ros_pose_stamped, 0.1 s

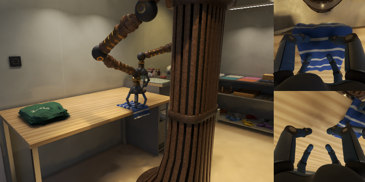R 590 -270 949, 0 0 -100, 42 91 0, 75, tips 0 -47 179, 47 0 179, 0 48 179, -48 0 179. L 468 -79 819, 0 0 -100, -64 77 0, 90, tips 0 55 179, 55 0 179, 0 -54 178, -54 1 179. Base. Camera -670 1101 1319, 68 -70 -22, -72 -69 0
right_pose: {position: {x: 0.5902, y: -0.2703, z: 0.9489}, orientation: {x: 0.217, y: 0.976, z: 0.001, w: 0.001}}
right_gripper: {position: 0.0753}
right_thumb: {thumb_x: 0.0000, thumb_y: -0.0474, thumb_z: 0.1790}
right_index: {index_x: 0.0475, index_y: 0.0002, index_z: 0.1791}
right_middle: {middle_x: 0.0000, middle_y: 0.0476, middle_z: 0.1791}
right_ring: {ring_x: -0.0480, ring_y: -0.0002, ring_z: 0.1789}
left_pose: {position: {x: 0.4680, y: -0.0786, z: 0.8192}, orientation: {x: 0.338, y: -0.941, z: 0.000, w: 0.001}}
left_gripper: {position: 0.0899}
left_thumb: {thumb_x: 0.0000, thumb_y: 0.0550, thumb_z: 0.1786}
left_index: {index_x: 0.0548, index_y: 0.0001, index_z: 0.1788}
left_middle: {middle_x: 0.0000, middle_y: -0.0545, middle_z: 0.1780}
left_ring: {ring_x: -0.0540, ring_y: 0.0006, ring_z: 0.1786}
base: {forward: 0.0000, left: 0.0000, turn_left: 0.000}

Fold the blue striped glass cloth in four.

right_pose: {position: {x: 0.5903, y: -0.2703, z: 0.9488}, orientation: {x: 0.217, y: 0.976, z: 0.001, w: 0.001}}
right_gripper: {position: 0.0752}
right_thumb: {thumb_x: 0.0000, thumb_y: -0.0475, thumb_z: 0.1790}
right_index: {index_x: 0.0471, index_y: 0.0002, index_z: 0.1790}
right_middle: {middle_x: 0.0000, middle_y: 0.0470, middle_z: 0.1789}
right_ring: {ring_x: -0.0481, ring_y: -0.0002, ring_z: 0.1788}
left_pose: {position: {x: 0.4631, y: -0.0782, z: 0.8165}, orientation: {x: 0.338, y: -0.941, z: -0.001, w: 0.002}}
left_thumb: {thumb_x: 0.0000, thumb_y: 0.0552, thumb_z: 0.1787}
left_index: {index_x: 0.0571, index_y: 0.0006, index_z: 0.1797}
left_middle: {middle_x: 0.0000, middle_y: -0.0544, middle_z: 0.1791}
left_ring: {ring_x: -0.0536, ring_y: 0.0014, ring_z: 0.1788}
base: {forward: -0.0001, left: 0.0001, turn_left: 0.000}
